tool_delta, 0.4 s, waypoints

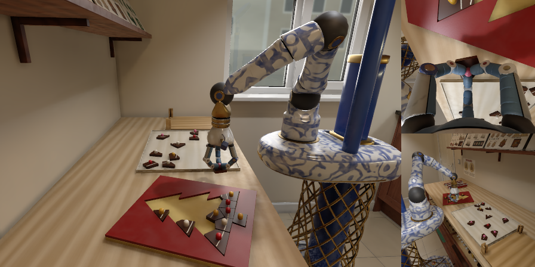R 71 370 739, 1 100 0, -89 1 45, 10, tips 0 -13 132, 11 7 132, -11 6 132. Base. Camera 435, 1 32 95, 100 -2 0

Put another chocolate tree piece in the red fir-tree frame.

R589474500500501562490t500502498i497497498m504498498 B500500500
